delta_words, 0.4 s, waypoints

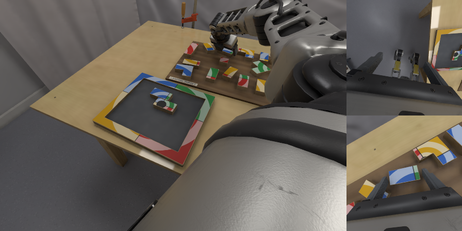R 270 395 742, 43 75 50, 75 0 -66, 91. L -327 122 87, 0 100 0, 70 0 72, 110. Base. Head -46 52. Camera 1190, 0 78 62, 100 0 0

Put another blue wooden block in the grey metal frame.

R down 3 cw 1 close 40 L right 0 B499500500 E501500
